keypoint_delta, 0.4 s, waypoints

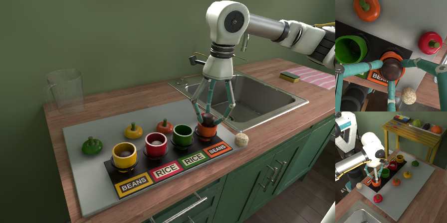R 152 350 529, 0 100 0, 92 0 39, 38, tips 0 -25 199, 22 13 199, -21 13 199. Camera 444, 3 53 85, 100 -6 0

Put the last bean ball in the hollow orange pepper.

R502504498513500505487500495t500505499i492496498m508497498
